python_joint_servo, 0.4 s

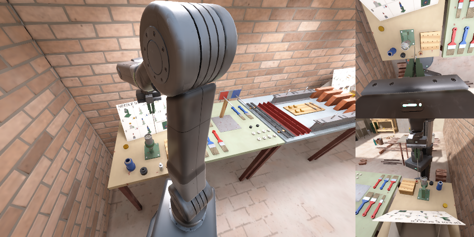R joints -47 14 88 0 78 22, 378 244 383, 0 -1 -100, 42 -91 1, 5. Torso joints 487. Base. Camera -87 17 768, 74 14 -66, 19 -98 0
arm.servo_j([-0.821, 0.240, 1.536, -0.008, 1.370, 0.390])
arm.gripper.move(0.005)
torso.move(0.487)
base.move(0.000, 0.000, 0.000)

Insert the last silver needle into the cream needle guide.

arm.servo_j([-0.935, 0.253, 1.528, 0.001, 1.366, 0.502])
arm.gripper.move(0.000)
